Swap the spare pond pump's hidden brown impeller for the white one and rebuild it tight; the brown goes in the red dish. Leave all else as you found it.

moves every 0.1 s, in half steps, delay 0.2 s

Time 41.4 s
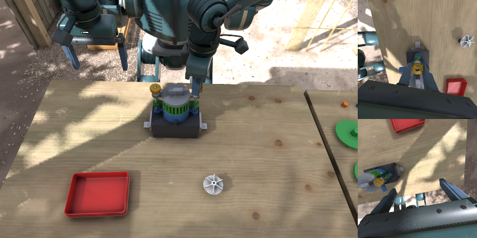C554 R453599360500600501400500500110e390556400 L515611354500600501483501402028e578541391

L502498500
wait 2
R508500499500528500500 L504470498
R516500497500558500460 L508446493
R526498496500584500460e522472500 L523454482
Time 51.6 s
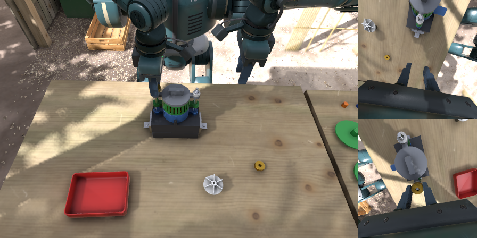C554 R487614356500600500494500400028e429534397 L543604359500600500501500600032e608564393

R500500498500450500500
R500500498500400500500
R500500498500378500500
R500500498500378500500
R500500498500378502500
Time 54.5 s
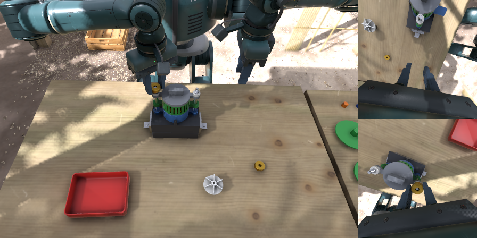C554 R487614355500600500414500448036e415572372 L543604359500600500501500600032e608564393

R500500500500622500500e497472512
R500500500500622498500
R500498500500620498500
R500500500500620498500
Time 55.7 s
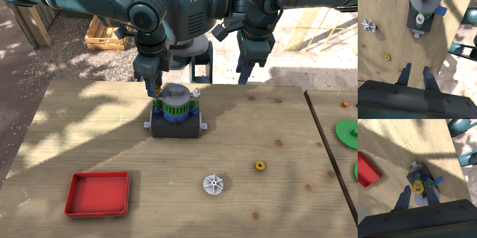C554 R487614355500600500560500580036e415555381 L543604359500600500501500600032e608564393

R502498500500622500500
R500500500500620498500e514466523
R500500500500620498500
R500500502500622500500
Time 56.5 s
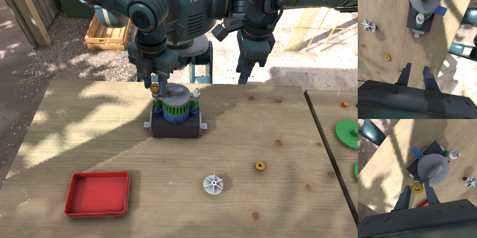C554 R487614355500600500565500424036e423540391 L543604359500600500501500600032e608564393

R500500500500612500482
R500498500500572500500
R500500500500526500500
hold
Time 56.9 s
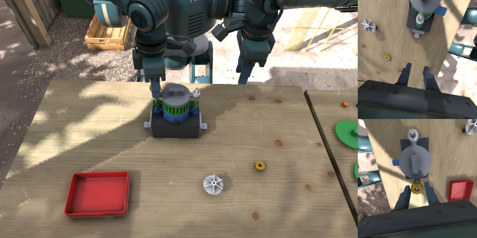C554 R487614356500600500499500400029e428534396 L544604359500600500501500600032e608564393

hold
hold
R500500498500450500500
R500500498500400500500
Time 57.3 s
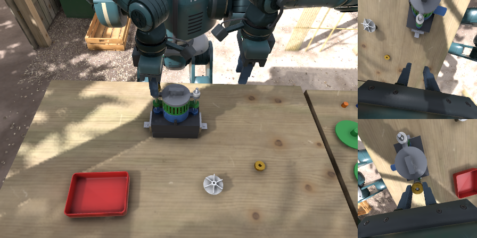C554 R487614356500600500494500400027e428534396 L543604359500600500501500600032e608564393

R500500498500380500500
R500500498500376500500e472534472
R500500498500376500500
R500500498500378502500
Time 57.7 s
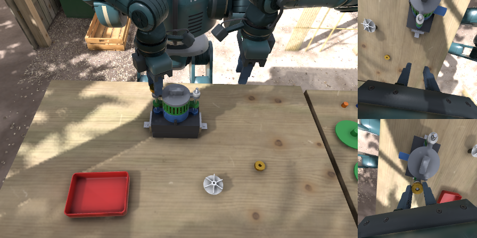C554 R487614356500600500575500434027e422541391 L543604359500600500501500600032e608564393

R500500498500378502500
R500500498500378502500
R500500498500376502500e486532479
R500500498500378502500
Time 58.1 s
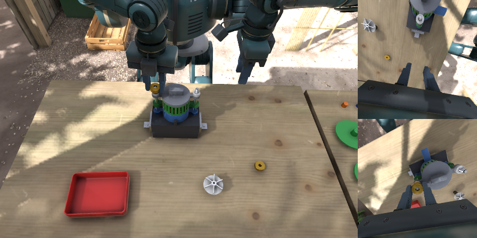C554 R487614356500600500600500506027e418549385 L543604359500600500501500600032e608564393

R500500498500376502500
R500500498500378500500
R502500498500378500500e493528482
R502500498498378500500
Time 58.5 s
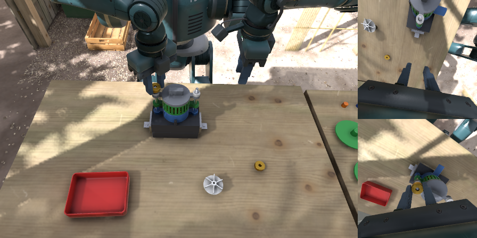C554 R487613356500600500558500582027e415556380 L543604359500600500501500600032e608564393

R502500498500378500500
R502500498500378502500
R502500498500378500500e497526488
R502500498500380500500
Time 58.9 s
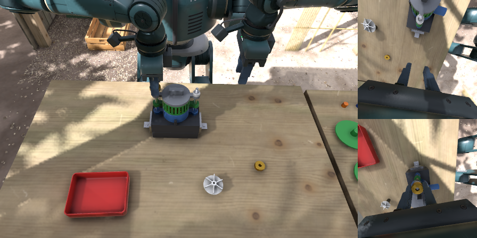C554 R487613356500600500472500596027e415562377 L543604359500600500501500600032e608564393

R502500498500380500500
R500500498500378500500
R500500498500380500500e501522490
R500500498500380502500
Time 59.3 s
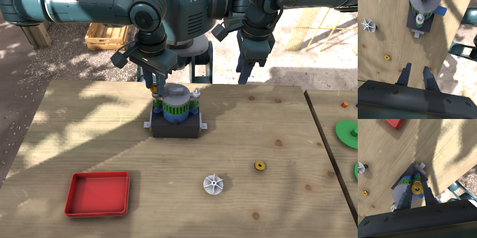C554 R487613356500600500404500528027e414568374 L544604359500600500501500600032e608564393

R500500498500378502500
R500500498500386502500
R500500498498428502500
R500500498498478500510e500496502
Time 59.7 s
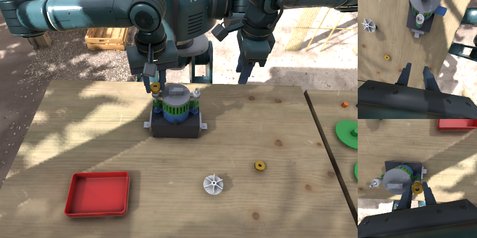C554 R487613356500600500411501454027e415573372 L543604359500600500501500600032e608564393

R500500498500542500509
R500500500500594500500
R500500500500618500500
R500500500500622500500e499474510
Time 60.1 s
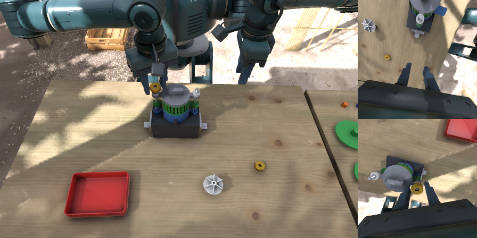C554 R487613355501600500403501475036e414571373 L544604359500600500501500600032e608564393

R500500500500620500500
R500500502500622500500
R500500500500622498500e501470514
R500500500500620498500
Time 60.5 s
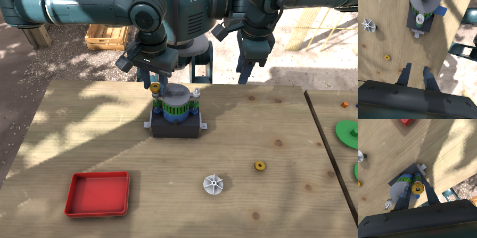C554 R487613355500600500420500560036e415566375 L543604359500600500501500600032e608564393

R500498500500620500500
R500500500500620500500
R500500500500620498500e503468518
R500500502500620498500
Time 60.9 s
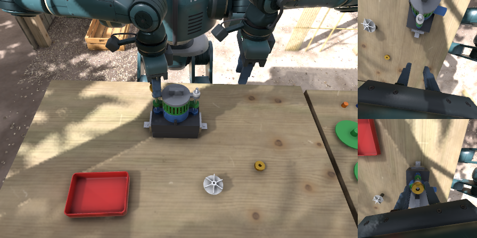C554 R487613355500600500508500600036e415560378 L544604359500600500501500600032e608564393

R500498500500622500500
R500500500500622500500
R500500500498620500500e510466521
R500500500500620498500
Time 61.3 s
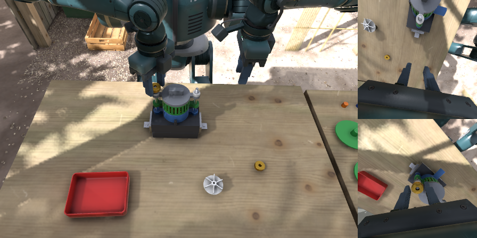C554 R487613355500600500576500565036e416554381 L544604359500600500501500600032e608564393

R500498500500622498500
R500500500500620500500e516464523
R500500500500620500500
R500500500500620500500
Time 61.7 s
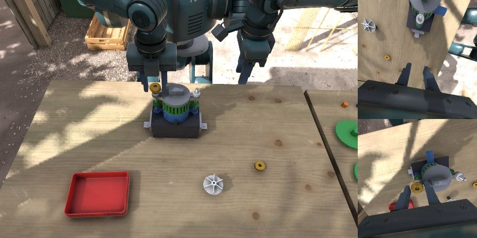C554 R487613355500600500598500481036e419547386 L543604359500600500501500600032e608564393

R500500500500620500500e524464528
R502500500500622498500
R502498500500620498500
R500500500500612500482
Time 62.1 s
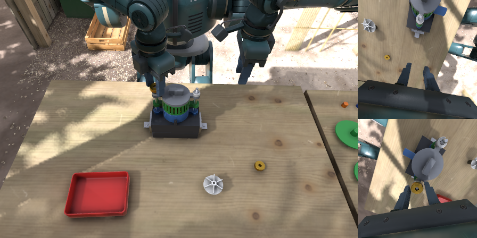C554 R487613355500600500536500407036e424539392 L544604359500600500501500600032e608564393

R500500500500572500500
hold
hold
hold
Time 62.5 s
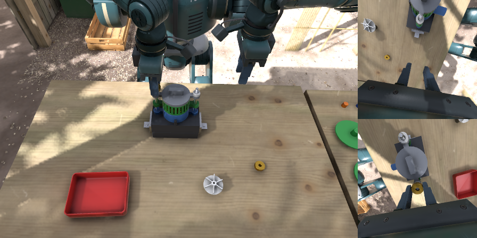C554 R487613356500600500494500400027e428535396 L543604359500600500501500600032e608564393

hold
R500500498500450500500
R500500498500400500500
R500500498500380500500e472532472
R500500498500380500500
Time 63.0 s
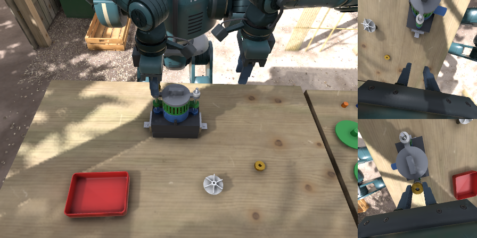C554 R487613356500600500529500404027e425538393 L543604359500600500501500600032e608564393

R500500498500378500500
R500500498500378502500
R500500498498378502500
R500500496500378500500e484532477
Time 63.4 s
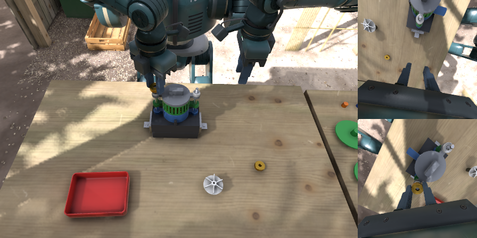C554 R487613356500600500588500452027e420545387 L543604359500600500501500600032e608564393

R500500496500376500500
R500500496498378500500
R500500496498378500500
R502500496498378502500e493530482
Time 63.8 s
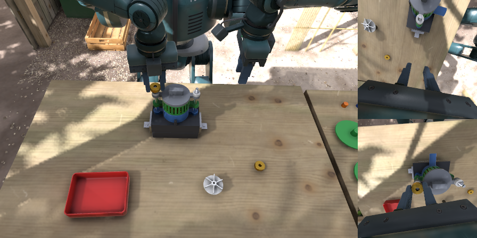C554 R487613356500600500587500549027e416552382 L543604359500600500501500600032e608564393

R502500498498378502500
R502500498500378500500
R502500498500378500500e497526486
R502500498500378500500
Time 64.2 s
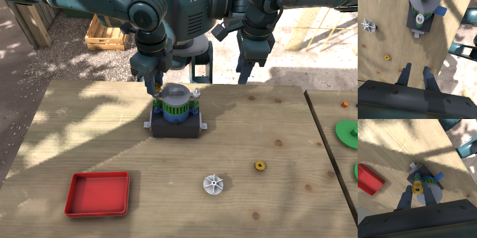C554 R486613356500600500517500599027e415559378 L543604359500600500501500600032e608564393

R502500498500378500500
R502500498500378500500
R502500498500378500500e499524488
R502500498498380502500
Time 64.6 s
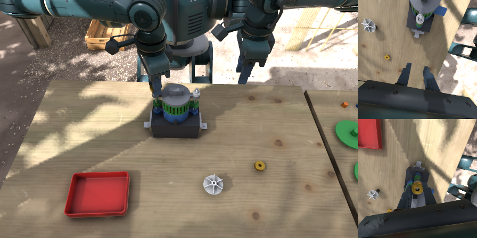C554 R487613356500600500442500582027e414565375 L543604359500600500501500600032e608564393

R500500498498378502500
R500500498500378500500
R500500500500378502500e501520492
R500500498500386502500
